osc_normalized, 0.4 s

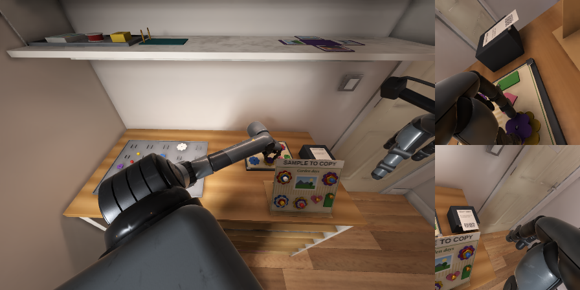R 505 13 390, 0 0 -100, 100 0 0, 96, tips 17 -13 122, 29 106 123, 6 107 125, -18 107 121. L 616 306 43, 5 4 -100, -93 37 -3, 11, tips 15 -27 124, 25 -66 125, 6 -45 64, -14 -43 56. Base. Head 54 44. Camera 99 66 624, 42 58 -70, 81 -59 0

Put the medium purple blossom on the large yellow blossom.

[0.000, 0.000, 0.000, 0.000, 0.000, 0.000, -1.00, 0.000, 0.000, 0.000, 0.000, 0.000, 0.000, 0.000, 0.000, 0.000, 0.000, 0.000, 0.000, -0.001, -0.002, -0.046, 0.000, 0.000, 0.000, 0.99, 0.000, 0.000, 0.000, 0.000, 0.000, 0.000, 0.000, 0.000, 0.000, 0.000, 0.000, 0.000, 0.000, 0.000, 0.000, 0.000, 0.000]
